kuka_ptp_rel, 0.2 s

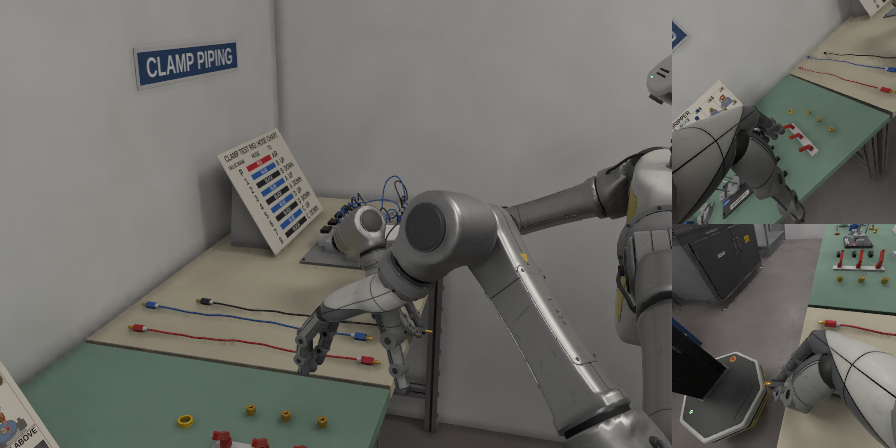R joints 63 14 -47 66 -90 101 155, 486 70 869, -50 -34 -80, -16 94 -30, 0, tips 16 38 134, 18 61 135, 7 48 73, -11 43 65. L joints -12 70 48 135 81 -96 27, 403 529 1052, 0 0 -100, -100 0 0, 104, tips 9 10 133, 25 -112 135, 7 -113 135, -11 -113 131. Torso joints 649. Base. Camera 120 1146 1469, 43 -85 -32, -89 -45 -1

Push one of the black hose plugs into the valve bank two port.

R: PTP_REL {A1 0.58, A2 1.87, A3 1.31, A4 5.40, A5 -0.14, A6 -1.20, A7 0.14}
R: GRIP(0.0)
R: SET_middle({middle_x 0.0, middle_y 0.0, middle_z -1.9})
R: SET_ring({ring_x 0.0, ring_y 0.6, ring_z -1.9})
